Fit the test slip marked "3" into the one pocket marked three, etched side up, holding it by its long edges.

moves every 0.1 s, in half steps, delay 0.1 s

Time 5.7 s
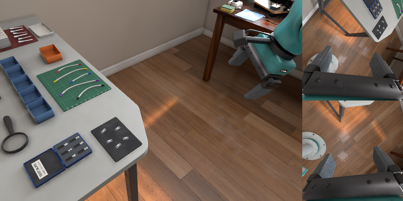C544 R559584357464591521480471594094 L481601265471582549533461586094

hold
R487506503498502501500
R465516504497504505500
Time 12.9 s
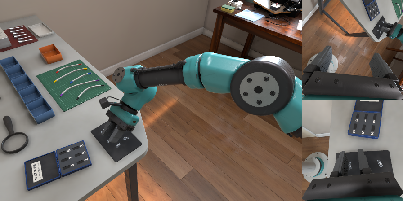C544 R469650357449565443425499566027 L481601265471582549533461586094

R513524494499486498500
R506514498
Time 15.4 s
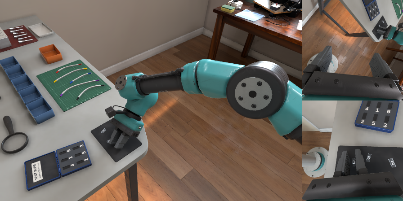C544 R472656355453565440422500562012 L481601265471582549533461586094

hold
hold
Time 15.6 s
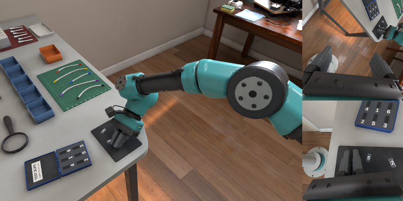C544 R472656355453565440422500562007 L481601265471582549533461586094

hold
R497484500500502500500
R487468500500506500500
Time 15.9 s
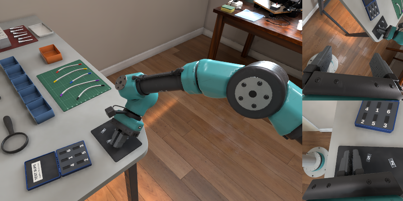C544 R472655355452565441422500563007 L481601265471582549533461586094

R465456497500512500500
R442458495500520500500
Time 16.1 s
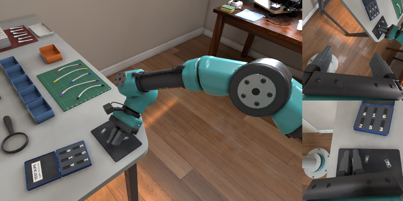C544 R468650355450565443425500566007 L481601265471582549533461586094

R420466492500528500500
R405480493500532500500
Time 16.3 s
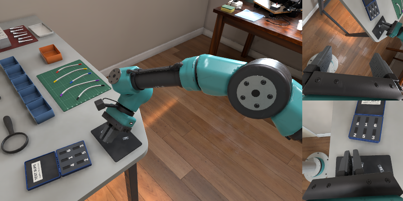C544 R460646354445565448432500573007 L481601265471582549533461586094

R399496491500532500500
R403508493500532500500
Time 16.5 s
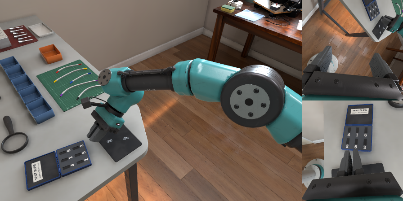C544 R449645353439565455441500581007 L481601265471582549533461586094

R421522494501528502500
R441530496501522502500
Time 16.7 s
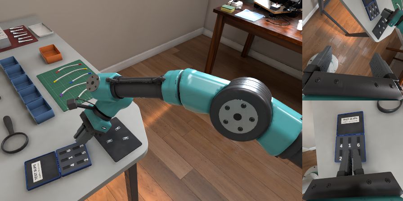C544 R440647353434565462450500586007 L481601265471582549533461586094

R467530500500514500500
R484526500
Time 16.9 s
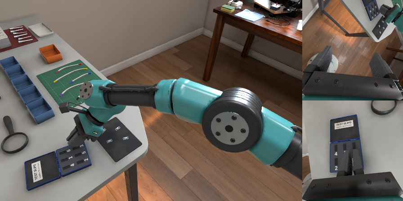C544 R436651352433565465454501589007 L481601265471582549533461586094

R496514501
R499506498501500502500
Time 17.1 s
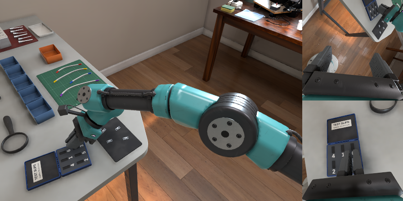C544 R435653352432565466455501589007 L481601265471582549533461586094

hold
hold
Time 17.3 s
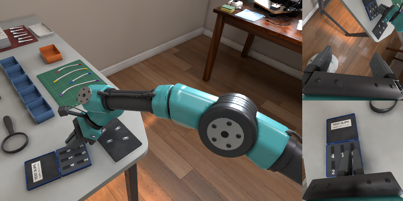C544 R435653352432565466455500589007 L481601265471582549533461586094

hold
R500504500
R502506499
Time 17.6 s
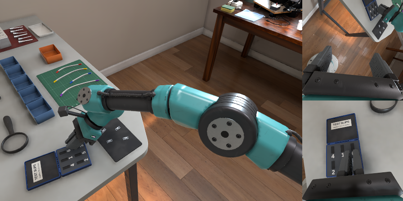C544 R435653352432565466455500589007 L481601265471582549533461586094

R502506499
R501504502
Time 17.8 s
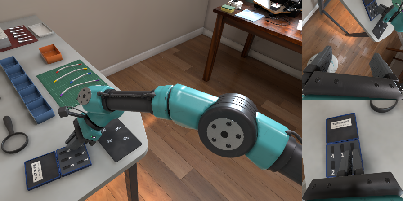C544 R436653352432565466455500589007 L481601265471582549533461586094

R500506500
R500506500
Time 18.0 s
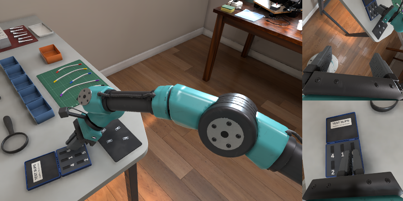C544 R436654352432565466455500589007 L481601265471582549533461586094

hold
R500504500
